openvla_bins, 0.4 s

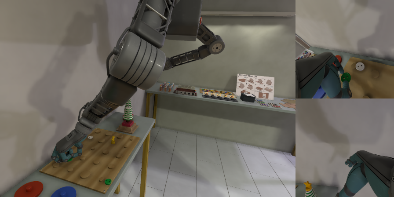R -44 -145 1164, -49 85 -17, -84 -42 34, 96, tips 15 -12 123, 21 106 124, 4 106 125, -13 107 122. L -316 249 624, -8 94 33, 78 -15 61, 13, tips 18 -27 107, 17 -67 107, 6 -44 63, -10 -42 56. Base. Camera 479, 7 -95 -30

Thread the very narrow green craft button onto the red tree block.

128 128 128 128 128 128 255 128 128 128 128 128 128 128 128 128 128 128 128 151 71 148 131 151 138 0 128 128 128 128 128 128 128 128 128 128 127 128 128 128 128
